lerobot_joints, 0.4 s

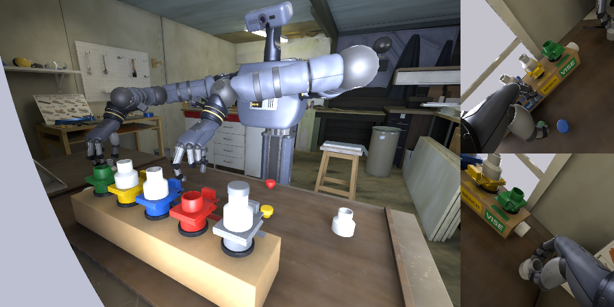R joints 74 57 -75 90 65 -57 28, 636 -307 98, 1 0 -100, 99 17 1, 20, tips 15 27 124, 24 62 125, 5 63 125, -10 40 62, -21 39 56. L joints 96 21 -102 95 58 -65 75, 591 2 117, 1 0 -100, -98 18 -1, 55, tips 15 -12 124, 23 -82 126, 6 -81 125, -10 -40 65, -22 -39 59. Torso joints 661. Base. Camera 972 344 321, -82 -49 -29, -51 86 0
{"right_j1.pos": 73.7, "right_j2.pos": 56.6, "right_j3.pos": -75.5, "right_j4.pos": 90.2, "right_j5.pos": 64.8, "right_j6.pos": -56.5, "right_j7.pos": 27.6, "right_grip.pos": 21, "right_thumb_x.pos": 14.6, "right_thumb_y.pos": 27.1, "right_thumb_z.pos": 124.1, "right_index_x.pos": 24.4, "right_index_y.pos": 61.6, "right_index_z.pos": 125.5, "right_middle_x.pos": 5.4, "right_middle_y.pos": 62.6, "right_middle_z.pos": 124.7, "right_ring_x.pos": -9.8, "right_ring_y.pos": 40.0, "right_ring_z.pos": 62.2, "right_little_x.pos": -20.8, "right_little_y.pos": 39.0, "right_little_z.pos": 56.3, "left_j1.pos": 95.7, "left_j2.pos": 20.7, "left_j3.pos": -102.4, "left_j4.pos": 95.4, "left_j5.pos": 57.6, "left_j6.pos": -65.3, "left_j7.pos": 74.9, "left_grip.pos": 57, "left_thumb_x.pos": 14.9, "left_thumb_y.pos": -11.7, "left_thumb_z.pos": 124.3, "left_index_x.pos": 23.3, "left_index_y.pos": -81.8, "left_index_z.pos": 125.8, "left_middle_x.pos": 6.1, "left_middle_y.pos": -81.1, "left_middle_z.pos": 125.4, "left_ring_x.pos": -9.7, "left_ring_y.pos": -40.3, "left_ring_z.pos": 65.2, "left_little_x.pos": -21.6, "left_little_y.pos": -38.7, "left_little_z.pos": 59.1, "t1.pos": 660.9, "forward.pos": 0.0, "left.pos": 0.0, "turn_left.pos": 0.0}

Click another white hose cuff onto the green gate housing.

{"right_j1.pos": 83.7, "right_j2.pos": 42.4, "right_j3.pos": -74.8, "right_j4.pos": 80.9, "right_j5.pos": 65.8, "right_j6.pos": -66.6, "right_j7.pos": 29.7, "right_grip.pos": 6, "right_thumb_x.pos": 17.9, "right_thumb_y.pos": 52.3, "right_thumb_z.pos": 115.8, "right_index_x.pos": 21.9, "right_index_y.pos": 47.6, "right_index_z.pos": 120.5, "right_middle_x.pos": 5.4, "right_middle_y.pos": 51.3, "right_middle_z.pos": 119.9, "right_ring_x.pos": -9.7, "right_ring_y.pos": 40.5, "right_ring_z.pos": 58.0, "right_little_x.pos": -20.6, "right_little_y.pos": 39.7, "right_little_z.pos": 52.7, "left_j1.pos": 90.2, "left_j2.pos": 20.1, "left_j3.pos": -105.2, "left_j4.pos": 99.3, "left_j5.pos": 49.4, "left_j6.pos": -65.6, "left_j7.pos": 82.4, "left_grip.pos": 57, "left_thumb_x.pos": 15.0, "left_thumb_y.pos": -11.8, "left_thumb_z.pos": 124.4, "left_index_x.pos": 23.3, "left_index_y.pos": -81.7, "left_index_z.pos": 125.8, "left_middle_x.pos": 5.6, "left_middle_y.pos": -81.0, "left_middle_z.pos": 125.3, "left_ring_x.pos": -9.7, "left_ring_y.pos": -40.3, "left_ring_z.pos": 65.4, "left_little_x.pos": -21.0, "left_little_y.pos": -38.5, "left_little_z.pos": 58.2, "t1.pos": 661.8, "forward.pos": -0.1, "left.pos": 0.0, "turn_left.pos": 0.0}
